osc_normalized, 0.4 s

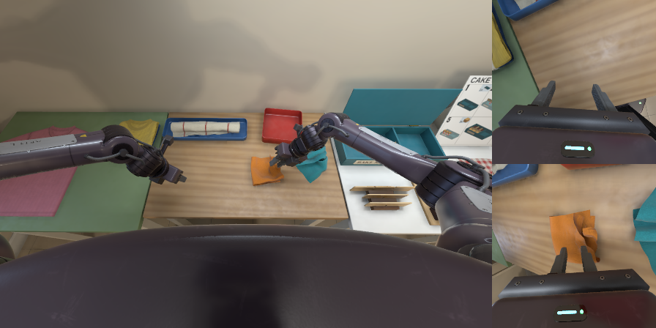R 482 -123 71, 3 45 -89, 5 -89 -45, 26. L 411 263 122, 26 0 -97, -42 -90 -11, 72. Base. Head 0 62. Camera 120 -1 756, 47 0 -88, 0 -100 0

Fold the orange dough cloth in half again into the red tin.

[-0.018, 0.334, 0.026, -0.547, -0.157, -0.071, 0.52, 0.002, 0.007, -0.003, 0.000, 0.000, 0.000, -0.31, 0.000, 0.000, 0.000, 0.000, 0.000]
